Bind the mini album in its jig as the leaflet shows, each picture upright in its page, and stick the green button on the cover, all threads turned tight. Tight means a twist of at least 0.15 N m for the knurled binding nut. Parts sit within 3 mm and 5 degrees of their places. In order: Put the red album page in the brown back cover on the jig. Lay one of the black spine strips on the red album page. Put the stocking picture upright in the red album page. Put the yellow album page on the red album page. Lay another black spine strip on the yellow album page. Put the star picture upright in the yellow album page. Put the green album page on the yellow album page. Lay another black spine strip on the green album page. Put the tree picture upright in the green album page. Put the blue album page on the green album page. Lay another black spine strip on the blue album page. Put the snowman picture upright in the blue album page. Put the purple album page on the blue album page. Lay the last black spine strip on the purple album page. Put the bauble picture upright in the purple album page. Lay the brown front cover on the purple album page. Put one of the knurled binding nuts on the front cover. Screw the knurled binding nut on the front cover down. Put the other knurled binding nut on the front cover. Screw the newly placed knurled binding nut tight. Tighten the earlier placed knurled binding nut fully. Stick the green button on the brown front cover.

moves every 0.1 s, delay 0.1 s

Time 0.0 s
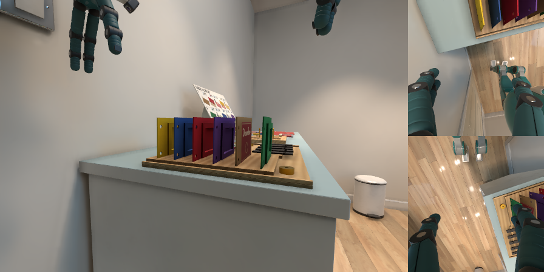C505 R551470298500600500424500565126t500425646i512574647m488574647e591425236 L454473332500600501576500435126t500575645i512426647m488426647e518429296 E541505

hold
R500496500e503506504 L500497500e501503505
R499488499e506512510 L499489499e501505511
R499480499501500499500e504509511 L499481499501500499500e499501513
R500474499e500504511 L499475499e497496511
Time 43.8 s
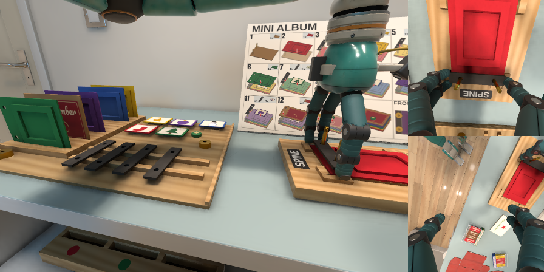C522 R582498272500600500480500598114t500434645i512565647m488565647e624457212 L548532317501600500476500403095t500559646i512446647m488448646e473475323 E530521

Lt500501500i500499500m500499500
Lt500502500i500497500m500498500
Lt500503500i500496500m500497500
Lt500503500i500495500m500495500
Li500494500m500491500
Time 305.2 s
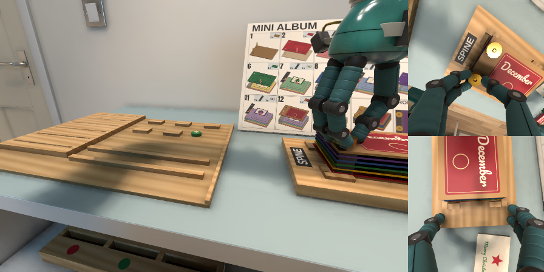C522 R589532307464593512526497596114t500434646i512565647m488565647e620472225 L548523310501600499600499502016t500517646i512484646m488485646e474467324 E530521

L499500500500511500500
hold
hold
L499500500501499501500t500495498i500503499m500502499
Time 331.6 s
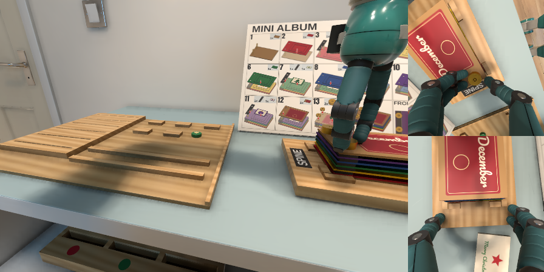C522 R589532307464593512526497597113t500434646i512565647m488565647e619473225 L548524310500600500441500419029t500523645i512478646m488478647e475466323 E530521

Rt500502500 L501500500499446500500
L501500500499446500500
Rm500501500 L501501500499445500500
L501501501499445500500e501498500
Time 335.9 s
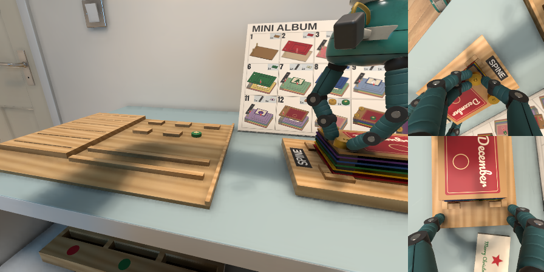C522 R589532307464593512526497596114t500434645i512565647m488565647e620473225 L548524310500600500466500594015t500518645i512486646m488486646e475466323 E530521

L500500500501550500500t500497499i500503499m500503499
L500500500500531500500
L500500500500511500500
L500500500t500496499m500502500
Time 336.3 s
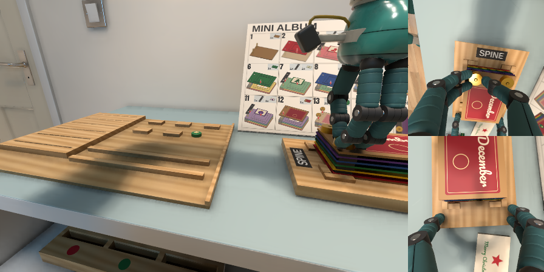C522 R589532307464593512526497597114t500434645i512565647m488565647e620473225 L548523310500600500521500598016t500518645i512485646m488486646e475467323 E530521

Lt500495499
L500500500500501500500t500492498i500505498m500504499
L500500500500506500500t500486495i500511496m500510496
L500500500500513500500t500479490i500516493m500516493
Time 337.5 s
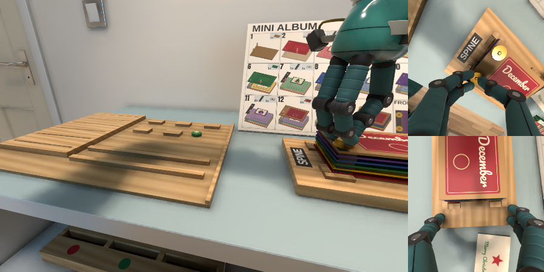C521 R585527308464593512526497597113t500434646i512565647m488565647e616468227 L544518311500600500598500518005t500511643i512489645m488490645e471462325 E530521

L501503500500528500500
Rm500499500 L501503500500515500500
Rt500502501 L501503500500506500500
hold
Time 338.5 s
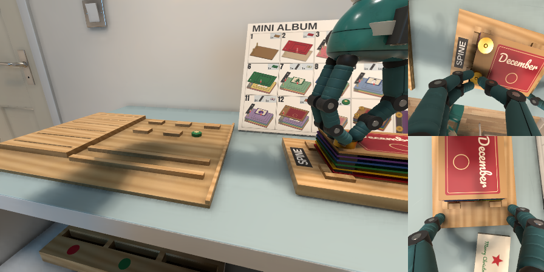C521 R585527309464593512526497597113t500434646i512565647m488565647e616468227 L544518311500600500600500493006t500511643i512488645m488490645e471462325 E530521

L501503500499477500500t500514504i500488502m500486502
L501503500499463500500t500515504i500493501m500493501
L501502501499457501500t500511502
Rt500501501 L501500501500456500500t500501500
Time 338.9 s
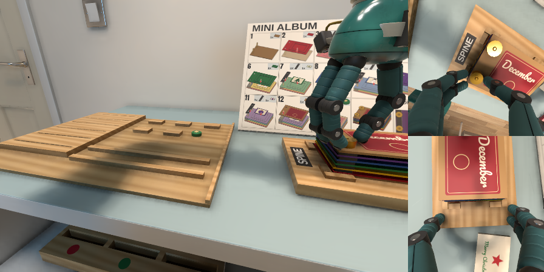C522 R589532307464593512526497597113t500434645i512565647m488565646e620472225 L548523309500600500595500532031t500526646i512477647m488477647e475467324 E530521

L501500501500456500500t500497500i500501500e500497499
L500500501499455500500
L500500501499455500500
L500502500499456500500
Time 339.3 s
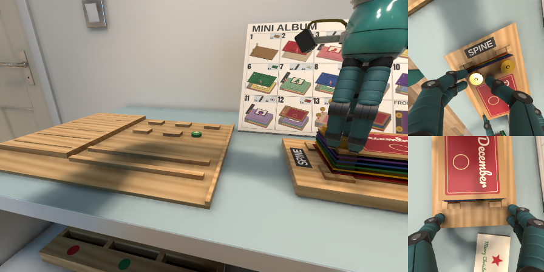C522 R589532307465593512526497596114t500433646i512565647m488565647e620473225 L548523310500600500554500584030t500524646i512478647m488477647e475467323 E530521

Rt500502500 L500500500499456500500e500498500
L500500500499459500500
L500500501500475500500
L500501500500491500500
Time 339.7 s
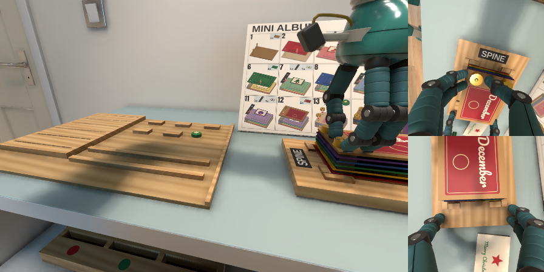C522 R589532307464593512526497596114t500434645i512565647m488565647e619473225 L548523310500600500501500600029t500524646i512478647m488477647e475466323 E530521

hold
hold
L501500501
Rm500501500 L501500502
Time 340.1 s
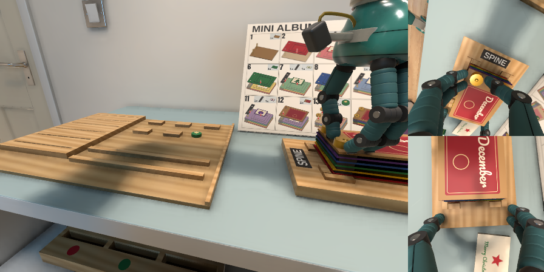C522 R589532307464593512526497596114t500434645i512565647m488565646e619473225 L548524310500600500493500600029t500524646i512478647m488477647e475466323 E530521

Rt500502501 L501500502
hold
hold
Rm500499500
hold
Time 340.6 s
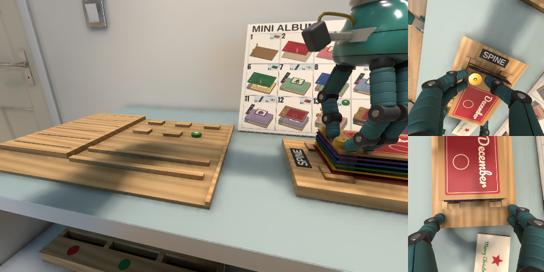C522 R589532307464593512526497596114t500434646i512565647m488565646e619473225 L548523310500600500493500600029t500524646i512478647m488477647e475466323 E530521

hold
Lt500494500i500505500m500505500
hold
Lt500494500i500506500m500505500
Lt500494500i500506500m500505500
Lt500499500i500506500m500505500
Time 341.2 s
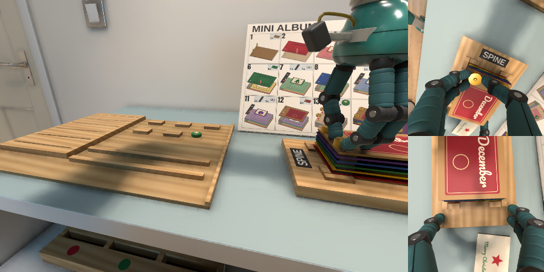C522 R589532307464593512526497596114t500434646i512565647m488565646e619473225 L548523310500600500493500600018t500518646i512483647m488483647e475466323 E530521

Lt500499499i500501499m500505500
Lt500494498i500504498m500502499
Lt500484494i500510496m500508497
Lt500477490i500516494m500513494
Lt500482492i500514495m500511495
Rt500503501 L501501499500509500500
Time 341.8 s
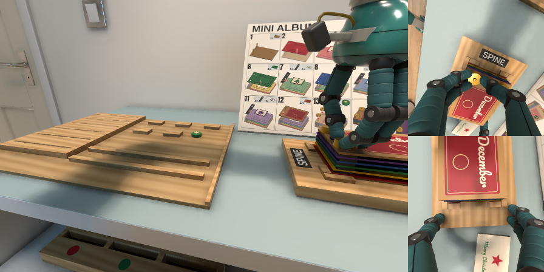C522 R589532307464593512526497596114t500434646i512565647m488565646e619473225 L548523310500600500493500600013t500515645i512485647m488486646e475466323 E530521

L501501499500525500500t500484493
L501501499500528500500t500482492i500516494m500512496
L500501499500519501500t500480490i500518492m500513495
L499502500500510501500t500481491i500519492m500511496
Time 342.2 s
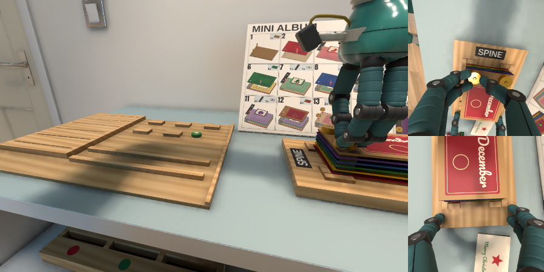C522 R589532306464593512526497596113t500434646i512565647m488565646e619473225 L548523310500600500524500597005t500510643i512487646m488490645e475467323 E530521

Rt500502500 L499504501t500488494i500513495m500507497
Lt500487494m500508496
Lt500486493i500514494
hold
Lt500484492i500515494m500510495
hold
Rt500502501 Lt500483491i500516493m500511495
L499504501500509500500
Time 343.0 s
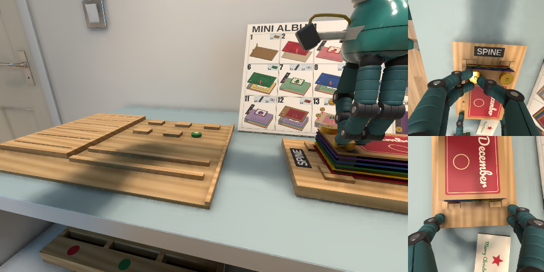C522 R589532307464593512526497596113t500434645i512565647m488565646e619473225 L548523310500600500527500596005t500510643i512487646m488490645e475467323 E530521

L499504500500525500500
L499504500500529501500
L498504501500520501500e500499501
L498504501500510501500
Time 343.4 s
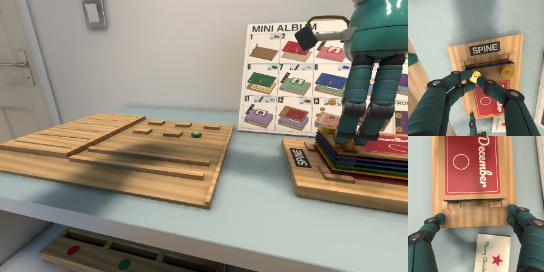C522 R589532307464593512526497596113t500434645i512565647m488565646e620473225 L549523310500600500554500584004t500510643i512486646m488492645e476466323 E530521

hold
Rm500500501
hold
hold
L498505502500500500500t500486493i500515494m500507496
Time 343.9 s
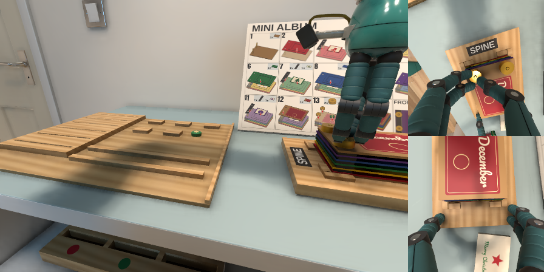C522 R589532307464593513526497596114t500434646i512565647m488565647e620472225 L549522310500600500558500581004t500510643i512486646m488492645e476465323 E530521

L498505502500499500500t500497498i500506498m500498499
L498505502500496501500t500509501i500496500m500489501
L498504502499492501500t500514502i500492501m500485502
L498504502499478500500t500516503i500490501m500486502
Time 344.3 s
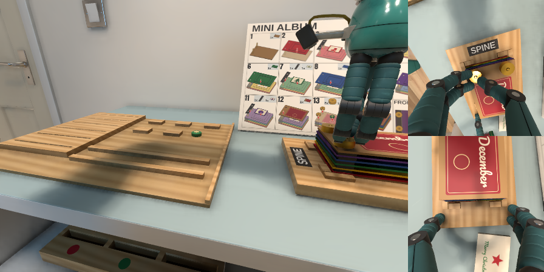C522 R589532307464593513526497596114t500434646i512565647m488565647e620473225 L548522310500600500553500585013t500514643i512484646m488484645e476466323 E530521

Rm500500499 L499504502499464500500t500514503i500492501m500493501
L500501501499459500500t500506501i500497500
Rt500502501 L501500500500461500500t500499500e501497499
L500500500500475500500i500501500
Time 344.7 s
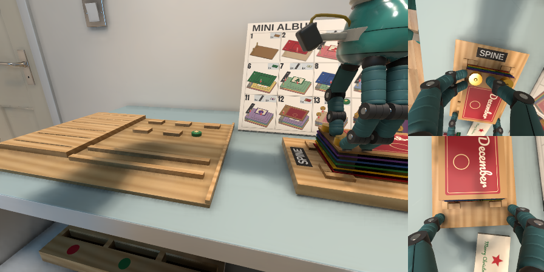C522 R589532307464593512526497597114t500434646i512565647m488565646e620472225 L548523310500600500500500600032t500526646i512477646m488478646e475466323 E530521

hold
L500501501
hold
Lt500496500i500503500m500503500
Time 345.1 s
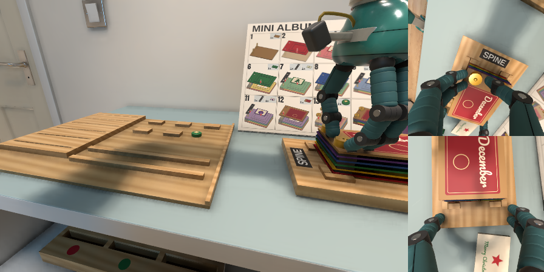C522 R589532307464593512526497597114t500434646i512565647m488565646e620473225 L548523310500600500492500600030t500524645i512477646m488478646e475466323 E530521

Lt500495500i500504500m500504500
Lt500495500i500504500m500504500
Lt500495500i500504500m500504500
Lt500495500i500504500m500504500
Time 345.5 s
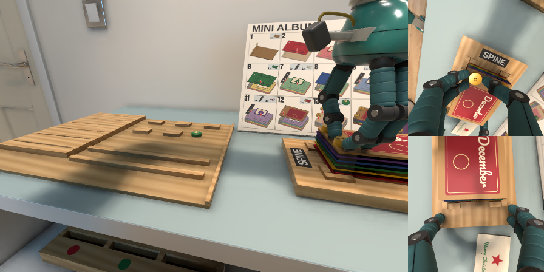C522 R589532307464593512526497597114t500434646i512565647m488565646e620473225 L548523310500600500492500600020t500519645i512482646m488482646e475466323 E530521

Lt500498500i500504500m500504500
Lt500501500i500499500m500504500
Rt500501500 Li500499500m500504500
Lm500505500
Lt500491497i500507498m500505498
Lt500483494i500512496m500509496
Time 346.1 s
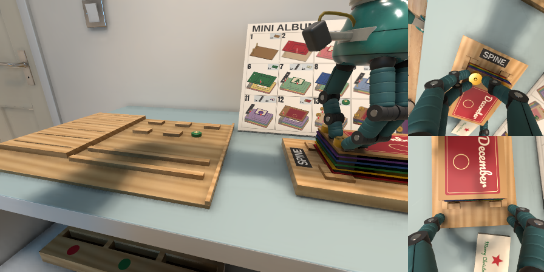C522 R589532307464593512526497596114t500434645i512565647m488565646e620473225 L548523310500600500492500600017t500518646i512483647m488487647e475466323 E530521

Lt500488496i500508498m500506497
Rt500502500 L500501500500502500500t500488495i500509497m500508497
L500501500500516501500t500486494i500511496m500510496
L500501500500529501500t500485494
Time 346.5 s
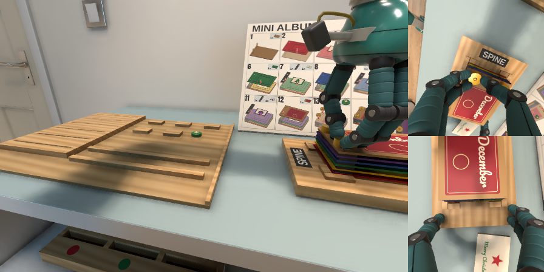C522 R589532307464593512526497597114t500433645i512565647m488565646e620473225 L548523310500600500497500600014t500516645i512484646m488487646e475466323 E530521

Rt500502501 L500501499500524500500t500484493i500513495m500512495
Rm500499501 L500501499500513500500t500482492i500514495m500513495
L499502500500506500500t500487494i500511496m500509496
Lt500493498i500507498m500506498
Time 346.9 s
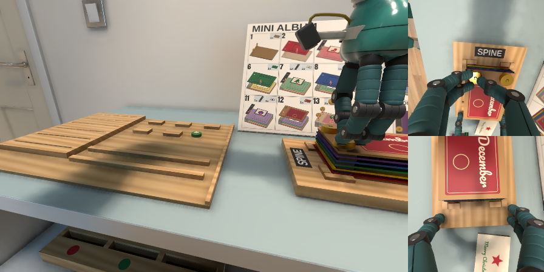C522 R589532307464593512526497596114t500434645i512565647m488565647e620473225 L548523310500600500526500596005t500510643i512487645m488490645e475466323 E530521

Lt500492497i500508497m500507497
Rt500502501m500499500 Li500509497
Lt500491496i500510497m500508497
hold
L499504501500503501500t500489495i500511496m500509496
L499504501500516501500
L499504501500529501500t500487494i500512495m500511495
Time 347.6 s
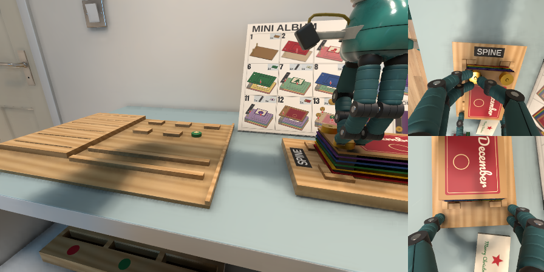C522 R589532307464593512526497596114t500434646i512565647m488565647e620473225 L548523310500600500531500595005t500510643i512487646m488490646e475466323 E530521

L499504501500525501500
L498504501500514501500t500486493i500515494m500511494
hold
L498505502500502500500t500485492i500516494m500511494
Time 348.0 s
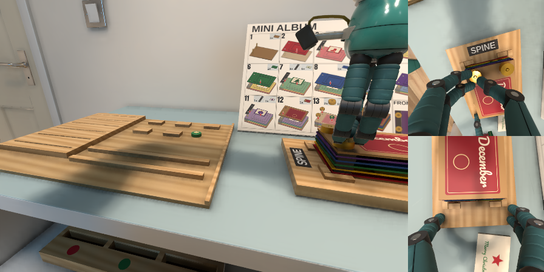C522 R589532307464593512526497596113t500434646i512565647m488565647e619473225 L549522310500600500557500582004t500510643i512486646m488492645e476467323 E530521

hold
hold
L498505502500499501500t500487494i500514495m500508496
L498505502500498501500t500497498i500505498m500499499
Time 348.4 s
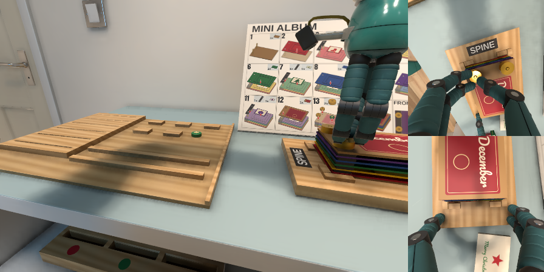C522 R589532307464593512526497596113t500434646i512565647m488565647e620473225 L549522310500600500558500582004t500510643i512486646m488492645e476467323 E530521

L498505502500496500500t500509501i500495500m500489501
L498505502500492500500t500514503i500492501m500485502e498498501
L498504502499478501500t500515503i500490502m500486502
L499503502499464501500t500515504m500493501
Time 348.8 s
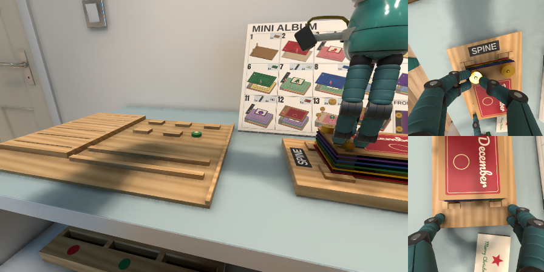C522 R589532307464593512526497596113t500434646i512565647m488565647e620473225 L548523310500600500543500590024t500521645i512480646m488480646e475466323 E530521

L500501501499458500500t500507501i500498500
Rt500502500 L500500501500461499500t500501500
L500500501500476500500t500497499
hold
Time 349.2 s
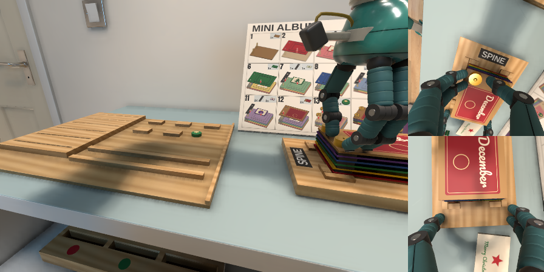C522 R589532307465593512526497596114t500434645i512565647m488565647e620473225 L548523310500600500493500600031t500526646i512477646m488478647e475467323 E530521

L501501500500499500500t500498500
hold
Rt500502501m500501500 Lt500497500i500504500m500504500
Lt500495500m500505500
L500500500t500495500i500504500m500505500
